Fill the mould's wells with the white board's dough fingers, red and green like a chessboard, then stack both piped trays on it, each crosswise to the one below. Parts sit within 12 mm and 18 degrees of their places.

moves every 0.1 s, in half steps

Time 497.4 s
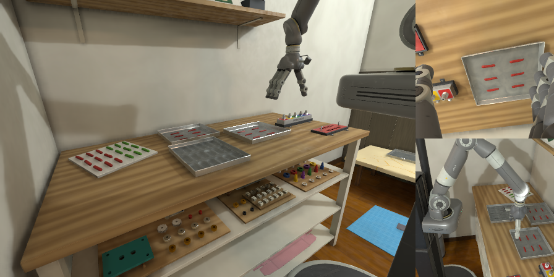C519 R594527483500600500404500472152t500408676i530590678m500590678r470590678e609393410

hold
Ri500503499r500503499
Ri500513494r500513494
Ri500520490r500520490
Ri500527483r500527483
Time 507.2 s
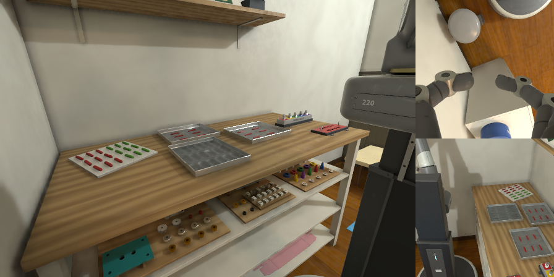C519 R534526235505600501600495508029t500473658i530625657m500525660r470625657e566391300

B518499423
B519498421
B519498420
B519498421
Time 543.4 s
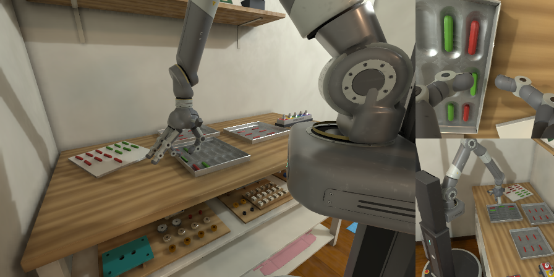C519 R475572415494600496417493444029t500473658i530624657m500525660r470623659e517428369

R368500522500482500500
R367502524500482500500e431560509
R366502521502482500500
R366500519502482502500
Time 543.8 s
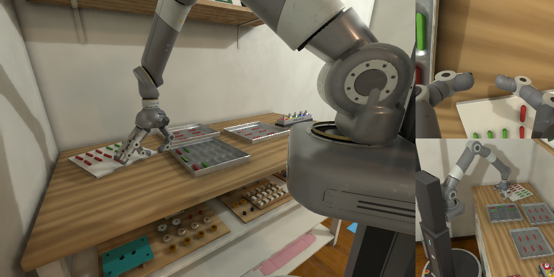C519 R445572419496600495426494433029t500473658i530625657m500525660r470624657e502441372

R372498521502482502500
R380500522502484502500
R393500518500486502500
R408500515500488502500
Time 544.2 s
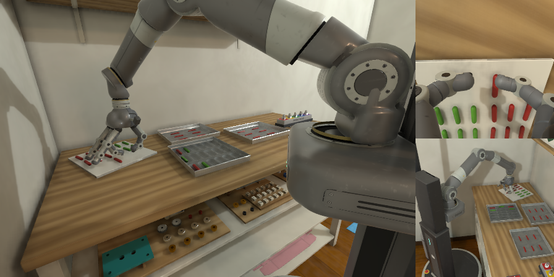C519 R415572424498600495436495423029t500473658i530625657m500525660r470624657e490459377

R437506512502492502500
R468512508502496502500
R489508504502498502500
hold
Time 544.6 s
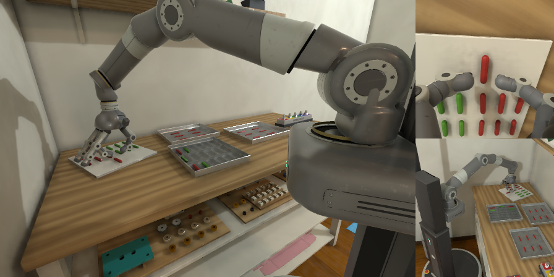C519 R406574425498600496439495421029t500473658i530625657m500525660r470624657e486469379

hold
hold
hold
R498514502500502502500t500505500m500495500
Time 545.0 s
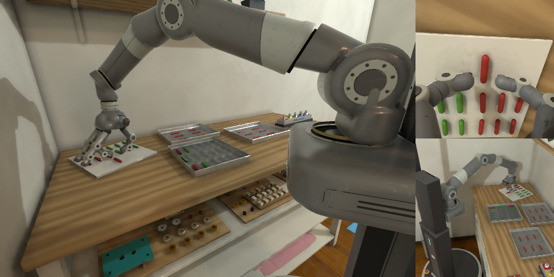C519 R406574425497600496439495421029t500473658i530625657m500525660r470624657e486469379

R496528499500504502500
R498530500500504500500m500495500
R498522500t500503500m500495500
R500514500t500503500m500495500
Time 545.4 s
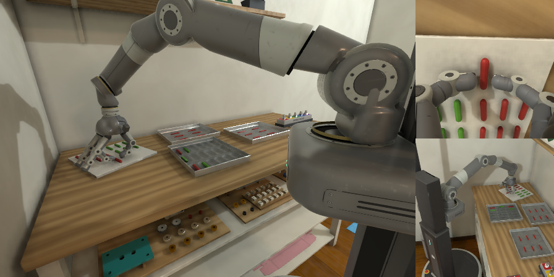C519 R406579425497600496437495422019t500477658i530625657m500520660r470624657e485472380

R500508500t500503500m500495500
R500504500t500504500m500495500
Rt500504500m500495500
Rt500504500m500495500
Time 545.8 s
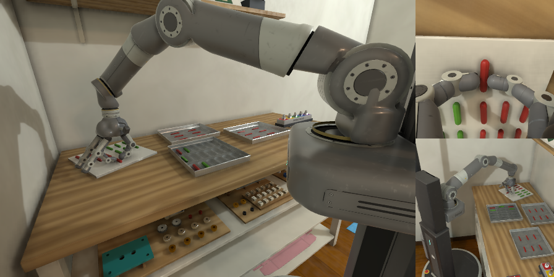C519 R405580425496600496437495422008t500481658i530625657m500513660r470624657e485472380

R500498500t500504500m500495500
R500494500t500500499m500499499
R502486500t500500498i500497503m500498498r500498502
R508476500500502500500i500494505r500496503
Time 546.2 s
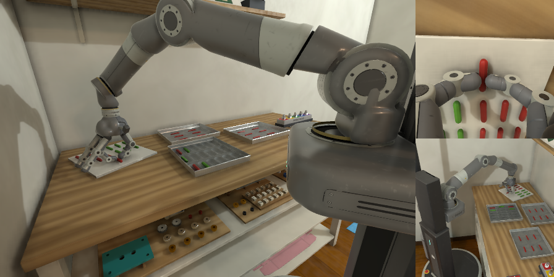C519 R406579425496600496437495422005t500483658i530624657m500511660r470624657e485471380

R518468501500504500500t500502499i500493506m500497499r500496504e510468488
R546472503500506500500r500496503
R576478506500510500500i500495503r500495504
R606484508498516500500i500496503
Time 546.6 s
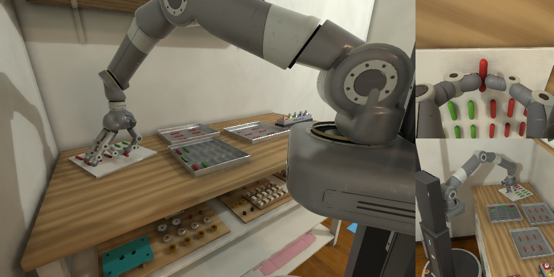C519 R413574426496600496435494425004t500483658i530618663m500510660r470619662e490460377

R624488509498518500500r500496503
R632494511498518500500
R635498509498518500500e558432495
R637500510498520500500
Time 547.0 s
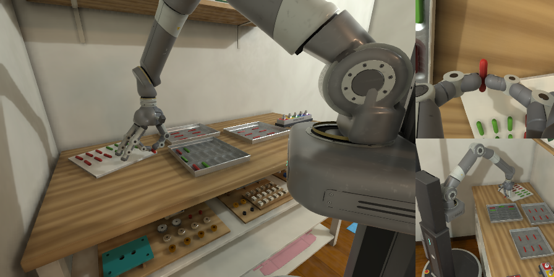C519 R444572428494600496424493436004t500483658i530615665m500510660r470615665e504442377

R635502509498520500500
R630510510498518500500
R622518509498516498500
R599524506500514498500
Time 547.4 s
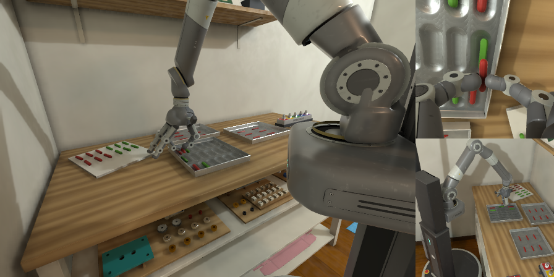C519 R472574431493600496416492447004t500483658i530615665m500510660r470615665e516432379

R570528505500510500500
R538526503498506500500
R516524501
R504518501500500498500
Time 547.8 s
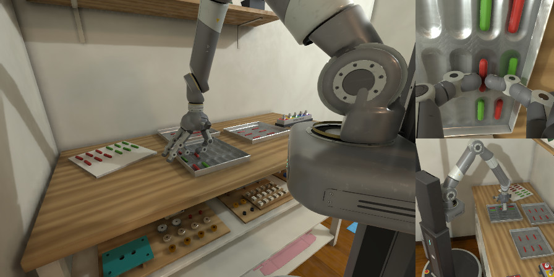C519 R482579431492600496413491452004t500483658i530615665m500510660r470615665e519432382

R500510500
hold
R500502500
hold
hold
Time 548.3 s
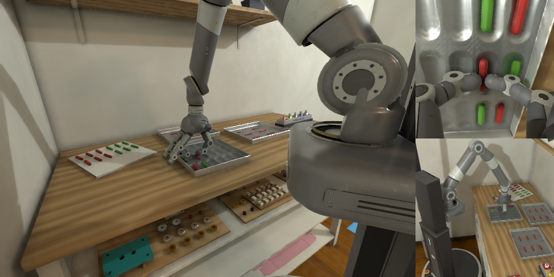C519 R482581431493600496413492451004t500483658i530615665m500510660r470615665e518433383

R498498500t500501500m500498499
Rm500499500
R498500502t500499500m500501500
R498500502t500497500m500502500
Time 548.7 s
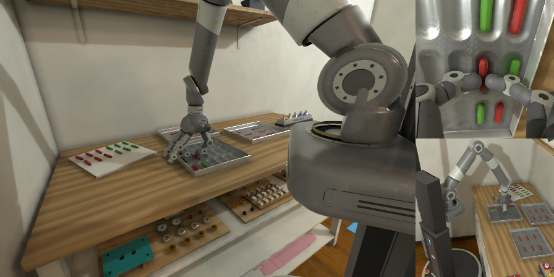C519 R482581431493600496413492451004t500483658i530615665m500510660r470615665e518433383

R500498500t500496500m500504500
R500494498t500489501i500505496m500513500r500505496
R500484500t500492500i500507494m500513500r500507494e501494486
R498476502i500508494r500508494
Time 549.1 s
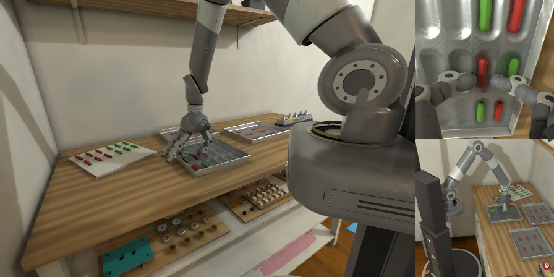C519 R482579432493600496413492451022t500475658i530618662m500521660r470618662e518433382

R485470505500498500500i500506495r500506496
R469470514502496500500
R442476526502492502500r500501499
R418482533504488503500i500504496
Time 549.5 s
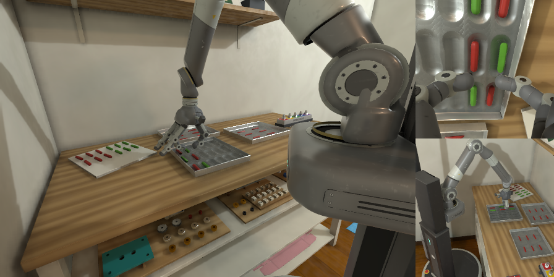C519 R475573434492600497415491448029t500473658i530621660m500525660r470623658e518432380

R400490542504486503500i500505496
R394498545503486505500r500502498
R391500547505484505500i500503497
R391500547505484507500r500503497e453556522
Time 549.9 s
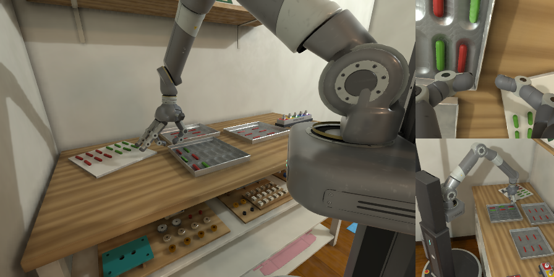C519 R455572443490600498420491440029t500473658i530625657m500525660r470622659e508442385

R389500546505484507500
R389502546505484507500
R393500547505486507500
R400500544505486507500
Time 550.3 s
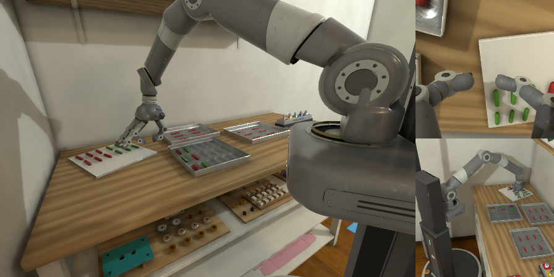C519 R428572454486599500429490430029t500473658i530625656m500525660r470622659e498458391

R411500538505488507500
R424502535503490507500
R451506523503492505500
R475512512
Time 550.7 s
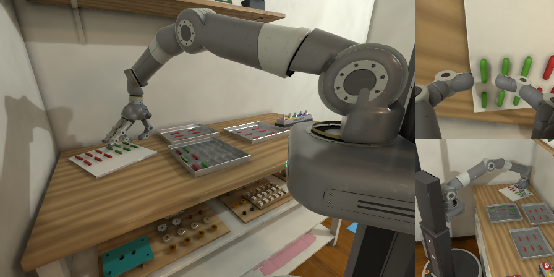C519 R413572461484599500435490424029t500473658i530625656m500525660r470622659e493476397

hold
R498502502500500502500
hold
hold
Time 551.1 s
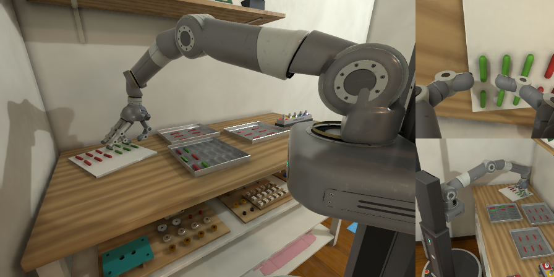C519 R411574462483599501436489424029t500473658i530625656m500525660r470622659e493478398

R498514502504494499500t500503500m500496500r500502498
R495528503507490497500t500505500m500495500
R493532503504490499500m500495500
R496524501502492498500t500504500m500495500r500503497
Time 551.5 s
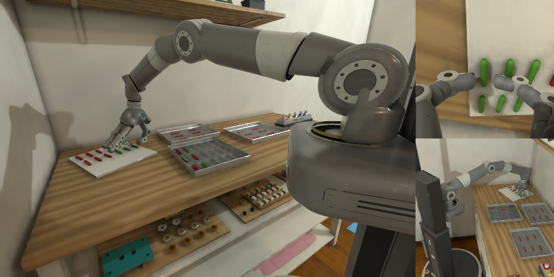C519 R410578462484599502441492420021t500477658i530625656m500521660r470621660e491481398

R500514500t500503500m500495500
R498508500t500503500m500495500
R498504500t500503500m500495500
Rt500504500m500495500
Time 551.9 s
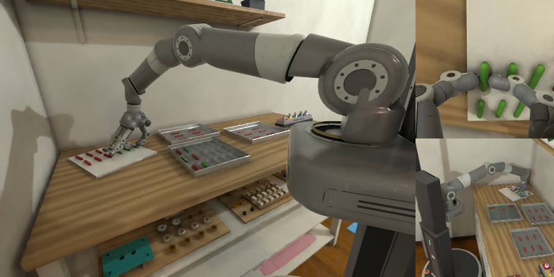C519 R409580462485599503442493419012t500480658i530625656m500515660r470621660e491483398

Rt500504500m500495500
Rt500504500m500495500
R502494500t500505500m500495500
R502486500t500500499i500499501m500498499
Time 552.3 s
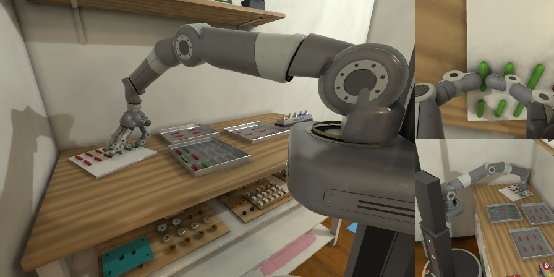C519 R409580462484599503442493419005t500483659i530625656m500511661r470621660e491482398

R504476499500506500500t500500498i500495504m500498497r500501499
R513470494500514500500i500493506r500500499
R535470488498530500500t500503499i500493506m500496498r500499500
R558476483498550500500i500495504e510418459
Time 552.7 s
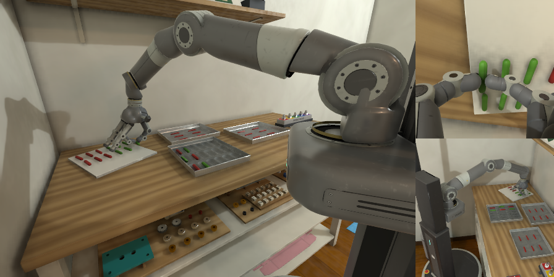C519 R413574461485599504432493427005t500483658i530619662m500511660r470617664e492474395

R577482480496568501500e512412447
R586486474496578501500i500497502r500504497
R595492471496584501500
R599498470494588501500
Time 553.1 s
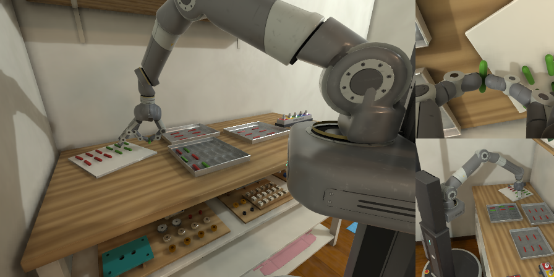C519 R432571456487599510404489476004t500483658i530615664m500510660r470617664e496455383

R601500470495590503500
R601502470495590503500
R602500468497590504500e504468438
R602500468498590502500
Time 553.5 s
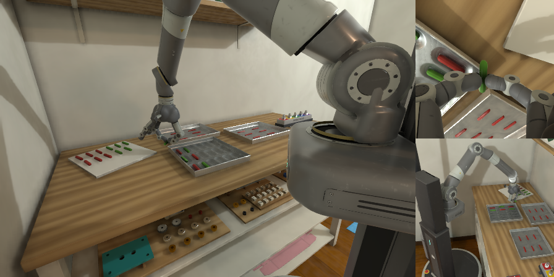C519 R454571450491599514411485543004t500483658i530615665m500510660r470619662e499444370

R602500468497590504500
R601502470499590504500
R601502470502590502500
R600502468502590502500e485502440
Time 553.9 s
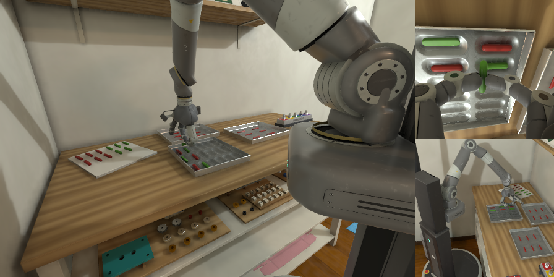C519 R477571443498598518460483590004t500484658i530615665m500510660r470619662e500440358

R600500468502590502500
R601500470504590501500
R601502470504590501500
R599502470504590499500
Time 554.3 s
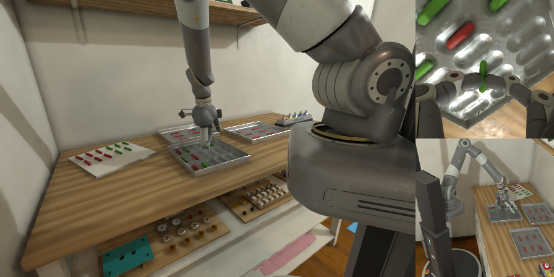C519 R500571436508598519528480594004t500484658i530615665m500510660r470619662e497441347

R597508472504588499500
R593516473504584499500e459552478
R577522478503570496500e459554492
R558528484503552496500e469544504
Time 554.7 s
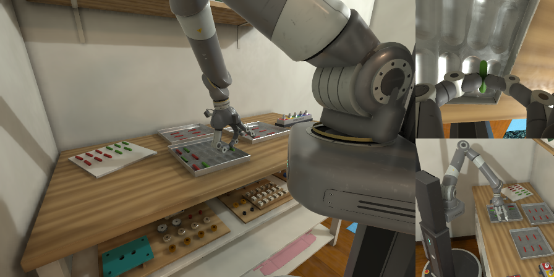C519 R520574430518597513577478559004t500484658i530615665m500510660r470619662e489450342

R534528492500530498500e477532512
R515524495500512498500
R504518499
R500512500
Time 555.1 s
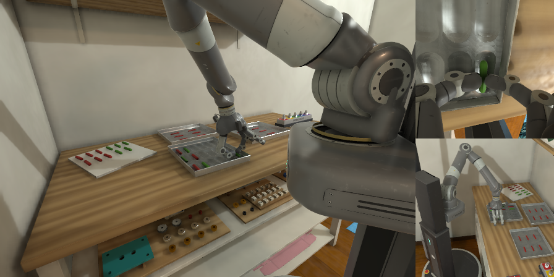C519 R525580429521597511585476547004t500484658i530615665m500510660r470619662e486456344

R500506502
R500502500
hold
hold
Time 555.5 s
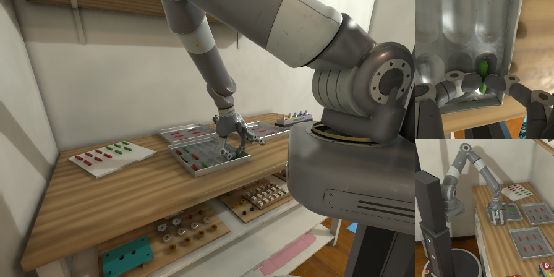C519 R525580429521597511585476547004t500483658i530615665m500510660r470619662e485456344

R500500502t500502499m500497499
R498500502t500501500m500499500
Rt500499500m500501500
R500498500t500498500m500502500
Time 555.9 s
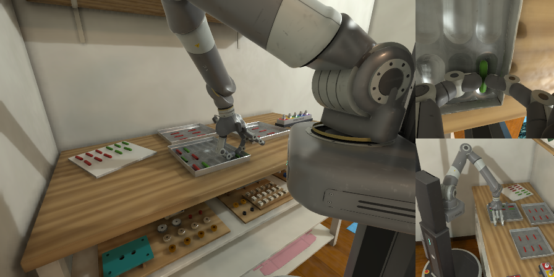C519 R524580429521597511585476547004t500484658i530615665m500510661r470619662e485456344

R500496500t500496500m500504500
R500494500t500493500i500503498m500509500r500502499
R500486500t500489500i500506495m500513499r500504497
R496476499t500493500i500507494r500505496
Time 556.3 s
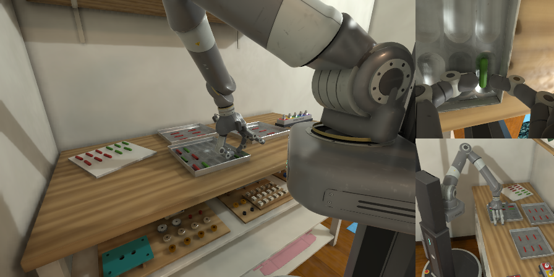C519 R524578429521597511585476547019t500477658i530618663m500519660r470620661e486455343

R482472499500500502500i500506495m500506500r500504496
R464472499500498502500i500504497
R429478497502494502500t500499500i500503498r500503497
R399486495503490505500
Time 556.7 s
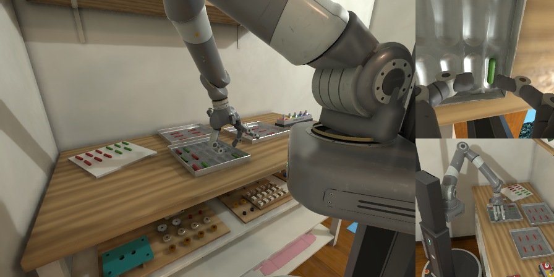C519 R518573429520597512585477548028t500473658i530624657m500525660r470620661e488453337

R379494493503490507500
R371500494503490507500r500505496
R369500494502488509500
R367500491502488509500r500502498
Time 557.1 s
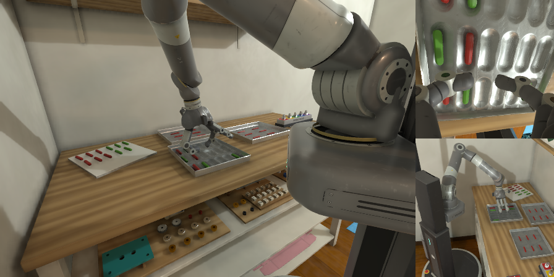C519 R488572427513598516581480555029t500473658i530625657m500525660r470624657e486457330

R369500494502490509500e485532483
R367502493502490509500
R367502493502488511500
R369500495502488511500
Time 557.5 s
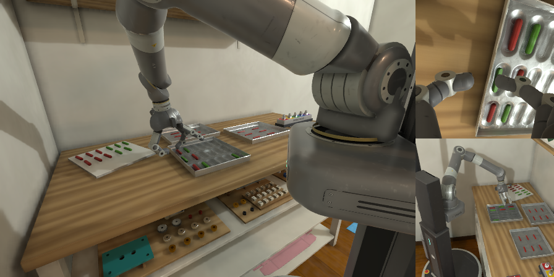C519 R458572425507598518577483561029t500472658i530625657m500525660r470624657e482465327

R369498495502488509500
R367500493502490509500
R367500495502490511500e480542521
R368500497500488510500e480544529
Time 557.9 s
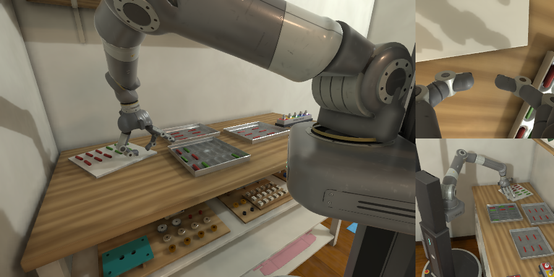C519 R429572424500598520573486567029t500472658i530625657m500525660r470624657e478473330

R369500495500488510500e479548537
R371500496502490511500
R378500497502490511500
R386500499502490511500
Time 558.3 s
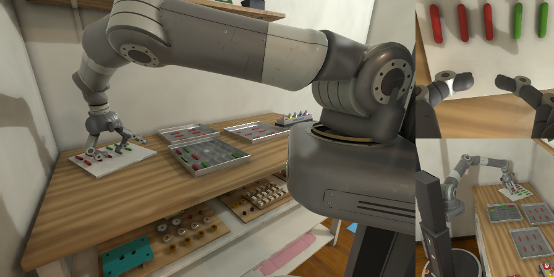C519 R400572422493598521568489573029t500472658i530625657m500525660r470624657e474485340

R398500499500492510500
R413500500500494508500
R433502501500494508500
R459508502
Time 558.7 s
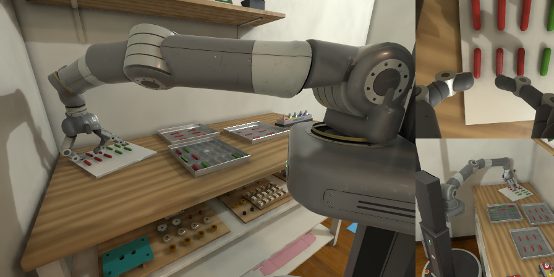C519 R381572421488597521564492576029t500472658i530625657m500525660r470624657e472495354

R481508505
hold
R499500504
hold
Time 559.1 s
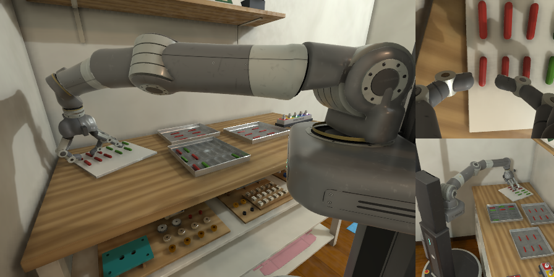C519 R378574421487597521564493576029t500472658i530625657m500525660r470624657e472497357

hold
R502514498t500505500m500495500
R505528495
R505530495t500505500m500495500
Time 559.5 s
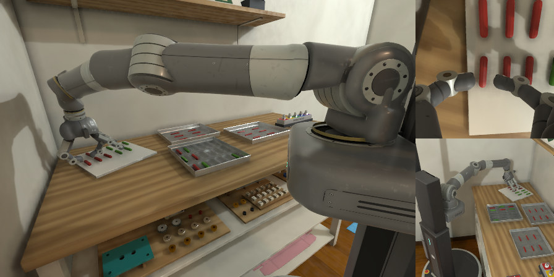C519 R379576421486597520564493576025t500474658i530625657m500522660r470624657e472498356

R505524497502502500500t500504500m500495500
R502516498m500495500
R500508500t500503500m500495500
Rt500504500m500495500
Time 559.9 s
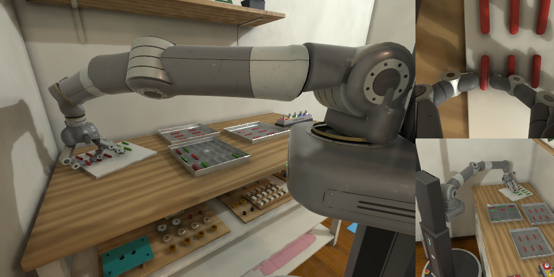C519 R379580420486597521565492576013t500479658i530625657m500516660r470624657e472499354

Rt500504500m500495500
R500502500t500504500m500495500
Rt500504500m500495500
R500496500t500499499m500499499
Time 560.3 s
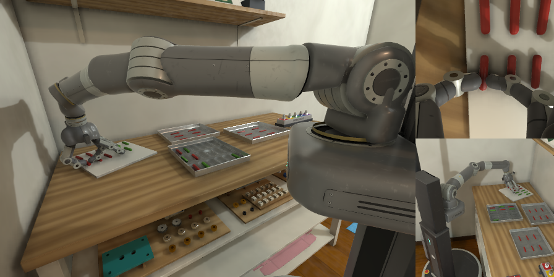C519 R379580420486597521565493576005t500483658i530625657m500512661r470624657e472499354

R502488500t500500499i500498502m500497498r500497502
R508476501i500496503r500495504
R517468505t500502499i500496504m500497499r500494505
R544470514498504500500r500495504
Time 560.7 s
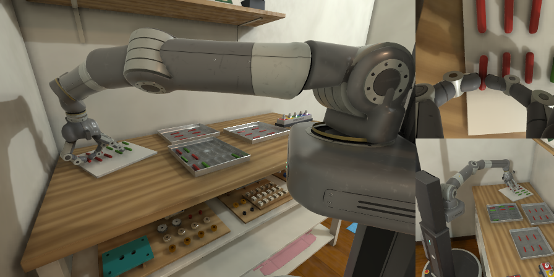C519 R381576421486597521565493576005t500482658i530621660m500510660r470620661e472495352

R571476524496508497500i500495504r500495504e506454458
R598480533496512497500i500497503
R615484538497512495500
R625492540497512495500i500498501
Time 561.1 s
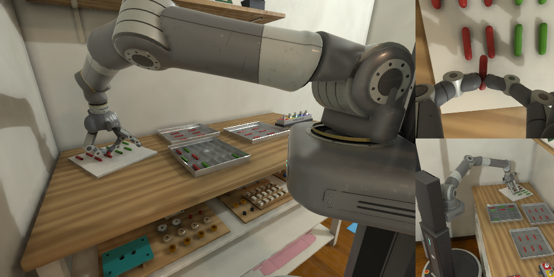C519 R401571428489597520570494571005t500482658i530618663m500510660r470615665e474483343

R627498540495514495500i500499500
R627500540495514495500
R626500542497514495500i500499501e514462503
R626500542497514495500e512468510
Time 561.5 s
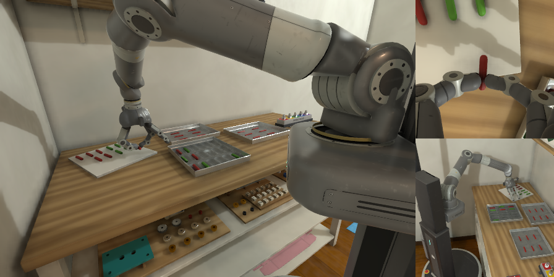C519 R429571437492598518577495564004t500482658i530616664m500510660r470615665e478471342

R626500542495514495500e512470521
R626500542495514495500e513470529
R626500542495514495500e514472533
R622506541494512497500e513478541
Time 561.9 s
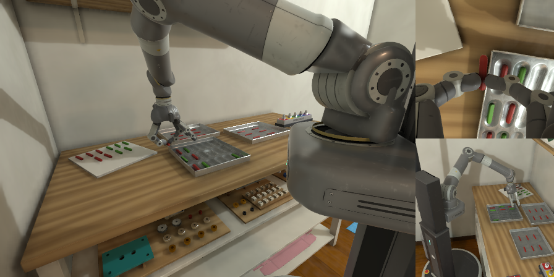C519 R457571446496599515583495556004t500482658i530615665m500510660r470615665e481464347

R615516538494512497500e510486545
R592524530496510497500
R565528520498508498500
R537526511
